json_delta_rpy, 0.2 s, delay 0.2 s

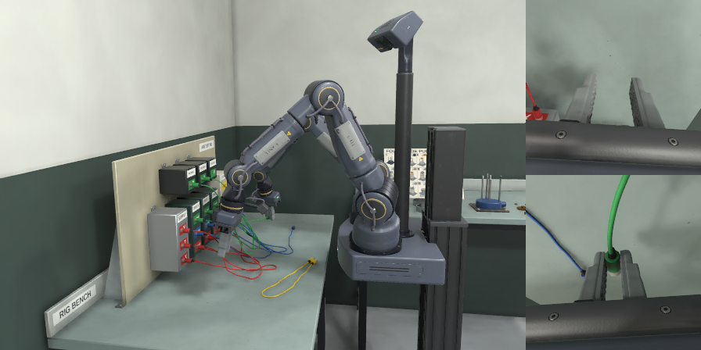R 479 -320 82, -9 -34 -94, 95 -32 3, 14. L 486 358 164, 21 0 -98, 0 100 0, 34. Base. Camera 137 1500 574, 20 -97 -16, -98 -20 -2

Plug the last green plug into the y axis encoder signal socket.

{"right": {"position": {"x": 4.8, "y": 24.7, "z": 44.0}, "rotation": {"roll": 0.0, "pitch": -1.5, "yaw": 16.9}, "grip": 0.00}, "left": {"position": {"x": -0.3, "y": 0.1, "z": 0.0}}}
